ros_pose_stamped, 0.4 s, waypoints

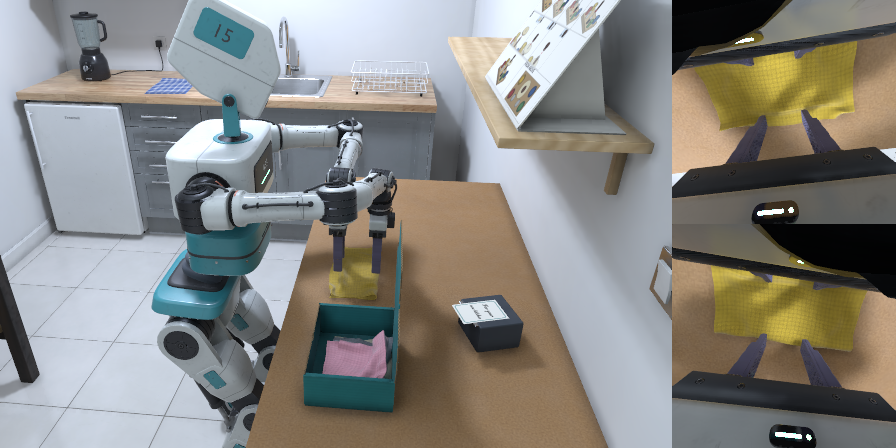R 447 57 837, 0 0 -100, 0 100 0, 64. L 338 56 837, 0 0 -100, 0 -100 0, 64. Base. Camera 464 -1293 1673, -9 88 -47, 99 10 0
right_pose: {position: {x: 0.4472, y: 0.0571, z: 0.8375}, orientation: {x: 0.000, y: -1.000, z: 0.001, w: 0.002}}
right_gripper: {position: 0.0638}
left_pose: {position: {x: 0.3381, y: 0.0561, z: 0.8374}, orientation: {x: -1.000, y: -0.001, z: 0.001, w: 0.002}}
left_gripper: {position: 0.0644}
base: {forward: 0.0000, left: 0.0000, turn_left: 0.000}

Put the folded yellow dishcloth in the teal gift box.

right_pose: {position: {x: 0.4457, y: 0.0576, z: 0.8155}, orientation: {x: 0.000, y: -1.000, z: 0.001, w: 0.001}}
left_pose: {position: {x: 0.3384, y: 0.0557, z: 0.8157}, orientation: {x: -1.000, y: -0.001, z: 0.001, w: 0.001}}
base: {forward: -0.0001, left: 0.0000, turn_left: 0.000}
